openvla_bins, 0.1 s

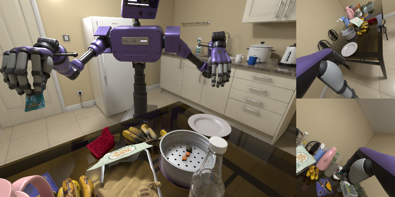R -447 -35 573, 13 97 -22, 17 -24 -96, 0, tips 25 63 219, 37 88 220, 7 88 219, -22 88 213, -48 92 191. L 495 -146 1113, 0 91 42, 16 -42 89, 168, tips 26 18 216, 37 -182 218, 7 -183 219, -22 -184 213, -49 -181 180. Camera 1272, 0 -91 -42

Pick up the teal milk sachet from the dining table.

128 125 126 128 128 128 0 128 128 128 128 128 128 128 128 128 128 128 128 128 128 128 129 124 127 128 128 128 255 128 128 128 128 128 128 128 128 128 128 128 128 128 128 128
